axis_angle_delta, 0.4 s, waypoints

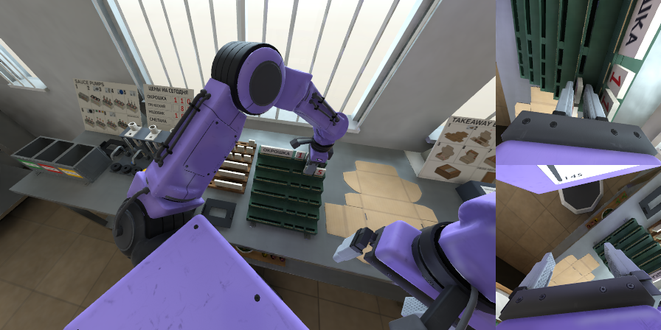R 258 -75 381, 0 0 -100, 0 100 0, 94. L 562 147 178, 0 0 -100, 86 51 0, 22. Base. Head 43 51. Camera 106 52 693, 46 43 -78, 68 -73 0

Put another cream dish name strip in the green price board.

right position: 0.0 0.0 0.0
left position: 0.0 0.0 0.6; rotation: 0.14 0.98 0.15 0.1; gripper: 2.2
base: 0.0 0.0 0.0
